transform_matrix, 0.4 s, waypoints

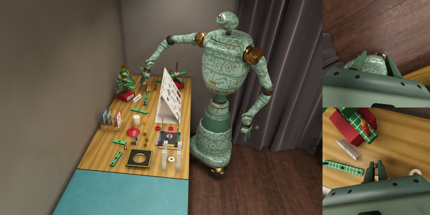R 398 -641 877, 42 -15 -90, -35 -94 0, 10. L 25 339 578, -5 19 -98, 100 2 -4, 54. Base. Camera 1628 948 1954, -57 -60 -56, -73 68 0
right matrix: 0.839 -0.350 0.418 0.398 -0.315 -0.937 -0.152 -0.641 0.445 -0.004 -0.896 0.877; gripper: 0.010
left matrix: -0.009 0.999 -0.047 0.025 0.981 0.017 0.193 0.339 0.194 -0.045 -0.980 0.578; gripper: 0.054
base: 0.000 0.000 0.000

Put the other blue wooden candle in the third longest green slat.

right matrix: 0.889 0.085 0.449 0.399 0.074 -0.996 0.041 -0.605 0.451 -0.003 -0.892 0.871; gripper: 0.000
left matrix: -0.008 0.999 -0.047 0.025 0.981 0.017 0.193 0.339 0.194 -0.045 -0.980 0.578
